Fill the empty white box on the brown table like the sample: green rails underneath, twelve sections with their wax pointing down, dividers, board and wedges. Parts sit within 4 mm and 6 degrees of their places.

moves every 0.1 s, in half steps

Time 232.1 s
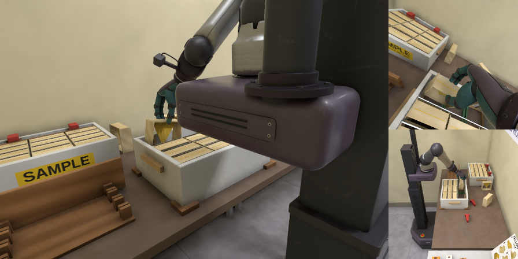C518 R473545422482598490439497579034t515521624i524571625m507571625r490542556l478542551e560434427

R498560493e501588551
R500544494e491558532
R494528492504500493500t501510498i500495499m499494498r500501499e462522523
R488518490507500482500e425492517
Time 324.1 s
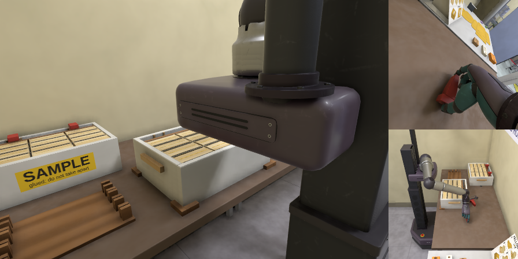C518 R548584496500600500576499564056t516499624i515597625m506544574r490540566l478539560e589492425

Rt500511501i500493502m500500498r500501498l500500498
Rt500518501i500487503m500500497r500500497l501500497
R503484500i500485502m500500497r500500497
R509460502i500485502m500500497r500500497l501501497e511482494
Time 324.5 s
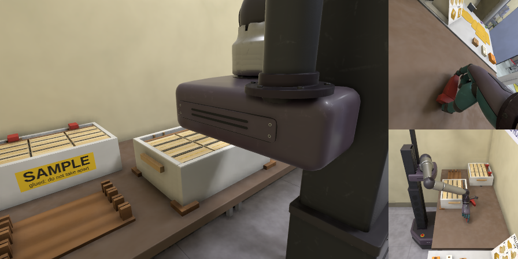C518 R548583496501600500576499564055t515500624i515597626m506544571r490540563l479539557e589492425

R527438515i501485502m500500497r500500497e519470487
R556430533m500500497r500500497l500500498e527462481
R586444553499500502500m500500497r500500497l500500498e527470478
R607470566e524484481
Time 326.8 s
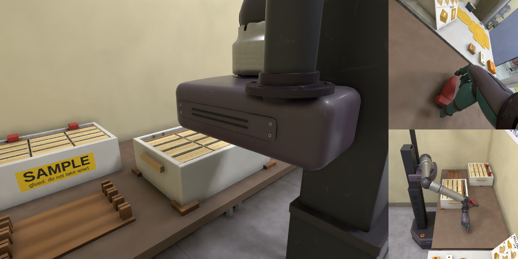C518 R572580511500600500577500564070t515488623i515603625m506544568r490541559l478541553e593490422

R500468497m500499505r500500504l501499505
Ri500502499m500499504r500500502l500499504
R500494497r500500502l500500503
R500496497r500500502
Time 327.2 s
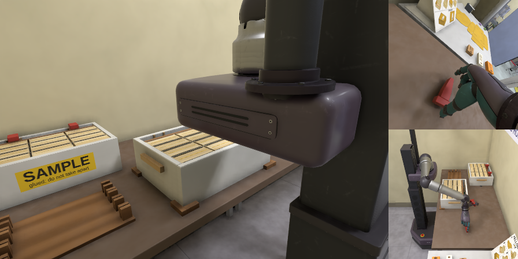C518 R572577511500600500577500564070t515488623i515604624m506543573r490540564l478539559e594489421

Rr500500502
hold
Rm500500501
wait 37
R494488495501494496500t500511501i500488502
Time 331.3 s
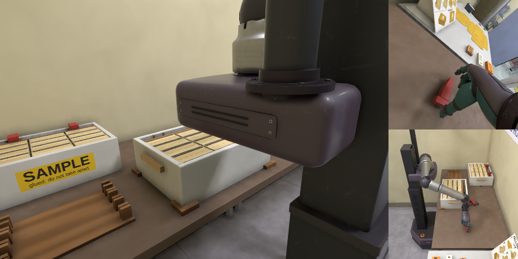C518 R572576511500600500577500564071t515488623i515605624m506543575r490540566l478539559e594489421

R488480490501486493500t500516501i500482501
R486480488500470484500t500514501i500484501
R486488488498456477500t500512500i500490500
R487494491498446472500t500506500i500495500e507478495
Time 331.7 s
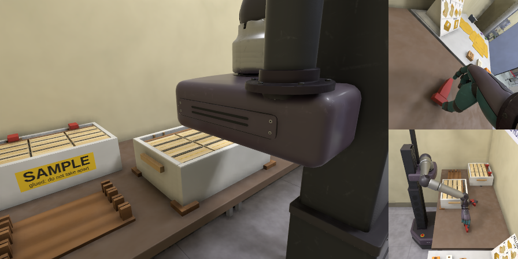C518 R571574509508600500566495575045t515505625i515586625m506543575r490540566l478539559e595485421

R488498490496442470500t500505500
R488498490498440469500t500504500i500496500m500500499
R488498490498438469500t500502500i500499500m500501500
R488500490498438469500e505470494
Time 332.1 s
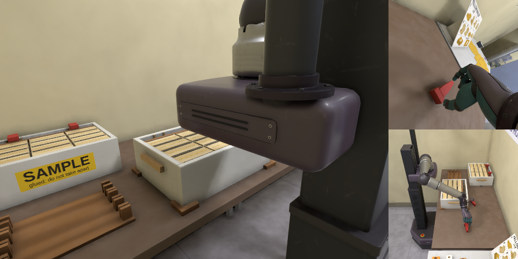C518 R569573508525597504534487593037t515511625i515582625m506543574r490540566l478539559e596480420

R489500488498438469500i500501500e507476492
R489500488498440469500e509476489
R489502488498440469500i500501500e509478489
R489500488498440469500
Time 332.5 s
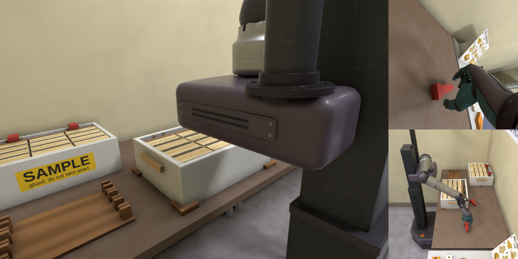C518 R568574507540591514496486599038t515511624i515583625m506544575r490540566l478539559e597476419

R491500489498438469500
R490502487496438470500
R490504487498440472500e508480488
R492502485498442472500e508484488
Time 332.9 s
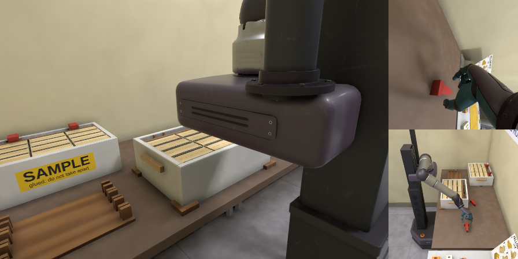C518 R566574506548583529458492591038t515511624i515583625m506544575r490540566l478539559e598471418

R492506485498448475500e510494488
R492514488499462480500
R489526488499478489500
R491524492
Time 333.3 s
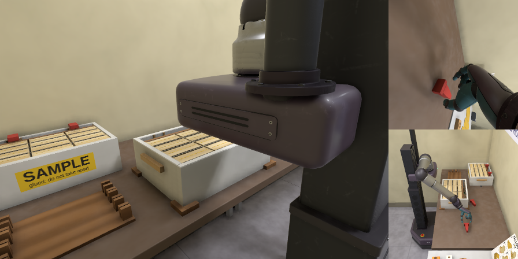C518 R565576505549577541437500577038t515511624i515583625m506544575r490540566l478539559e599471416

R494512495
hold
hold
hold
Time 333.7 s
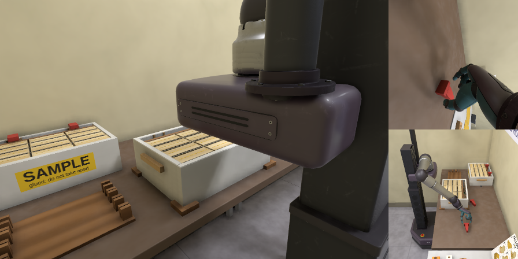C518 R564578504549577541436500576038t515511624i515583625m506544575r490540566l478539559e599473417

R498524499t500504500i500495500
R498544499502500501500
R498544499t500504500i500495500
Rt500504500i500495500
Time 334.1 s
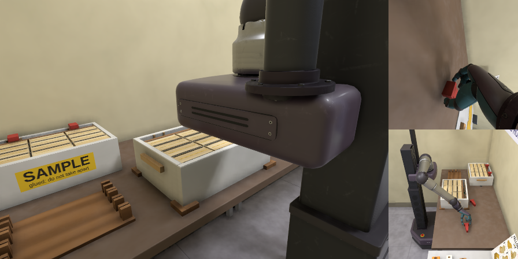C518 R564584504549577541436500577031t515514625i515578625m506544575r490540566l478539559e599478417

R500506497i500495500
Rt500504500i500496500
Rt500504500i500496500
Rt500504500i500496500
hold
Rt500511498i501489498m500499497r500500498l501500498
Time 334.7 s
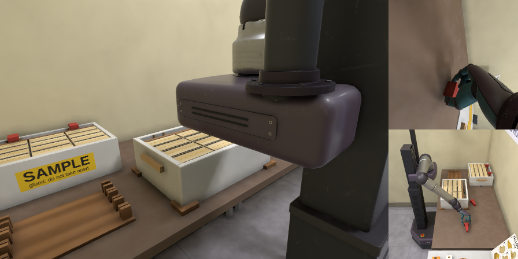C518 R564584504549577542436499576026t515518625i515574626m506544574r490540566l478539559e599479417

Rt501519496i502482496m500500497r500500497
Rt501520495i502481495m500500497l501501497
Rt501521495i502479494m500500497r500500497
Rm500500497r500500497l501501498
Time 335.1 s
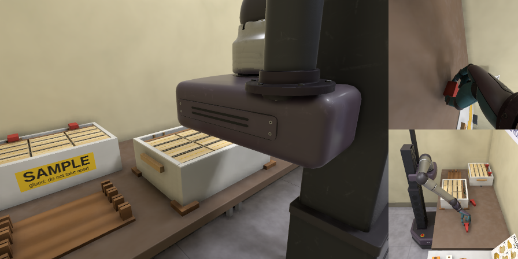C518 R564584504549577542436499576023t515520624i515573625m506544570r490540562l479540556e599479417

Ri503479495m500500497l500500498
Rm500500497r500500497l500500498
R498482499e504490495
R498454499m500500497r500501497l500501498
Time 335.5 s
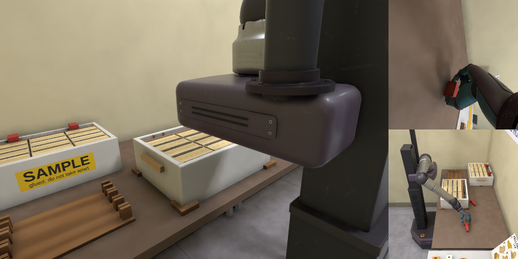C518 R564583504549577542436499576023t515520624i516573625m506544567r490540559l479540554e599479417

R501414498
R501380498m500500497r500501498l500501498e490384487
R498354496e479358479
R491342492e465346473
